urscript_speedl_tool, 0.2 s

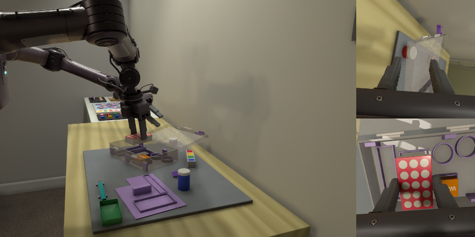R -137 281 967, 11 99 10, 69 0 -73, 49. L -82 279 1188, 72 48 -50, 26 -86 -44, 42. Base. Camera 375, 0 22 97, 100 -1 0

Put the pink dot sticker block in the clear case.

speedl(in_tool([-0.014, 0.004, 0.072, 0.00, 0.00, 0.00]), a=5) # right
rq_move(146) # right
speedl(in_tool([0.000, 0.000, 0.000, 0.00, 0.00, 0.00]), a=5) # left
rq_move(157) # left
set_base([0.000, 0.000, 0.00])
